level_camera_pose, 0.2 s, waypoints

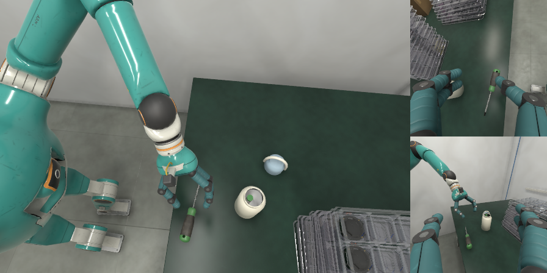R -111 437 -114, 52 7 85, 85 -12 -51, 126, tips 0 -75 146, 12 74 147, -12 74 147. L -24 573 124, 27 77 -58, -95 30 -5, 59, tips 0 39 145, 12 -38 147, -12 -37 147. Camera 1537, 2 89 46, 100 -2 0
R472609222552507585585488449126t500500500i500500500m500500500 L494643281527577442405530495059t500500500i500500500m500500500

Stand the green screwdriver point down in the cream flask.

L490646278523585453404529506059
